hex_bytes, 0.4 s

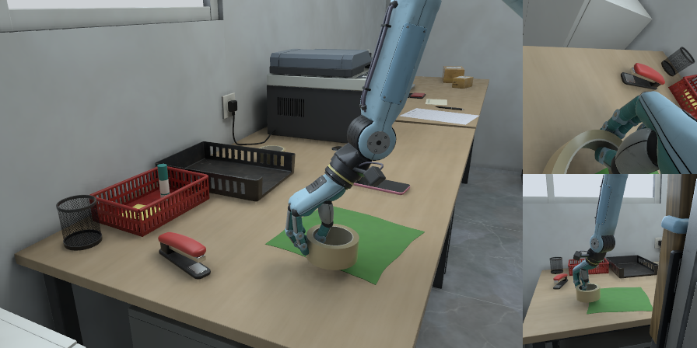R 83 430 764, -1 100 0, -99 -1 -13, 6, tips 16 34 124, 23 55 126, 5 55 126, -12 48 120, -27 51 109. Camera 483, -1 35 94, 100 2 0

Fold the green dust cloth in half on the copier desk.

A3698E7BD800800800FFF800800800800800800800800800800800800800800800
